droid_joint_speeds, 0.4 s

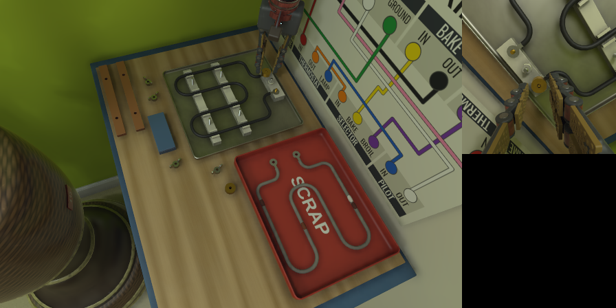R joints -14 46 20 57 0 57 -46, 770 185 78, 1 0 -100, -87 50 -1, 30. Torso joints 261. Camera 473 -305 651, 19 41 -89, 95 -30 7

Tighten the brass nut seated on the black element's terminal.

[0.00, 0.03, 0.01, -0.01, 0.00, -0.03, -2.07, 0.87, 0.000]
